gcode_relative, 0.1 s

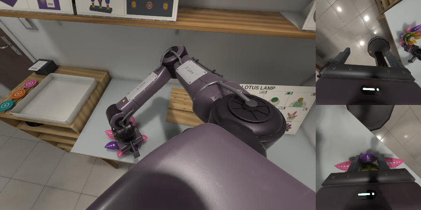R 334 -104 58, -6 1 -100, 16 99 0, 50. L 428 279 422, 0 0 -100, 0 -100 0, 110. Base. Head -45 54. Camera 108 -51 716, 42 -42 -81, -71 -71 0

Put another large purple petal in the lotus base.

T1 G91 G1 X-0.6 Y0.3 Z-3.9 A-0.2 B-1.2 C0.0 S40.8
